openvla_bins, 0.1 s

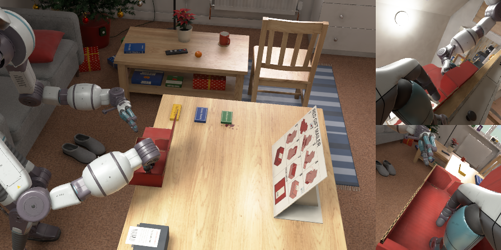R -163 194 1888, -1 76 65, 13 -64 75, 12, tips 22 36 152, 23 82 154, 9 54 86. L -260 13 2141, 55 82 -18, -9 27 96, 18, tips 21 -31 153, 23 -85 155, 9 -54 93. Base. Camera 2161, 2 -76 -64

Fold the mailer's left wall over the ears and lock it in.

128 128 128 128 128 128 36 128 128 128 128 128 128 128 128 129 130 135 131 126 128 125 40 128 128 128 128 128 128 128 128 128 128 128 128
